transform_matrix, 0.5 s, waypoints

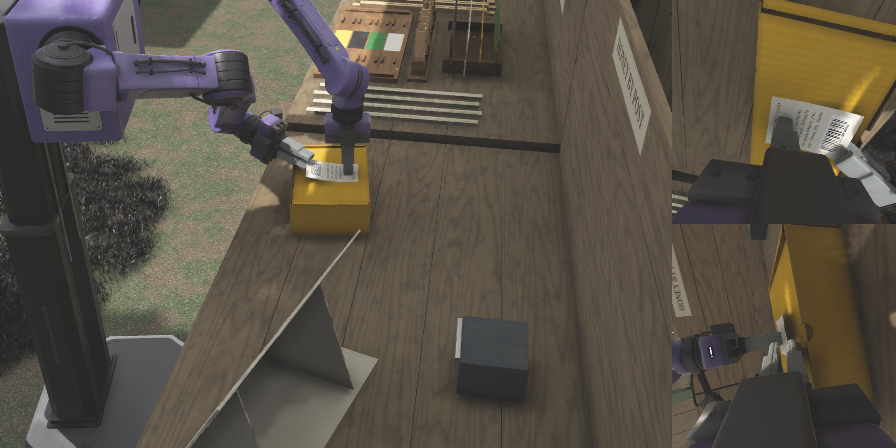R 469 41 100, 83 -48 -28, -31 3 -95, 13. L 562 16 92, 2 0 -100, -100 5 -2, 0. Base. Camera 470 -1543 1011, 4 82 -56, 100 -4 0
right matrix: -0.460 -0.308 0.833 0.469 -0.879 0.028 -0.476 0.041 0.123 -0.951 -0.284 0.100; gripper: 0.013
left matrix: -0.052 -0.998 0.021 0.562 -0.999 0.052 0.000 0.016 -0.001 -0.021 -1.000 0.092; gripper: 0.000
base: 0.000 0.000 0.000

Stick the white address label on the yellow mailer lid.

right matrix: -0.462 -0.308 0.831 0.464 -0.878 0.028 -0.478 0.045 0.124 -0.951 -0.284 0.103
left matrix: -0.054 -0.998 0.024 0.564 -0.999 0.054 -0.003 0.017 0.001 -0.024 -1.000 0.088
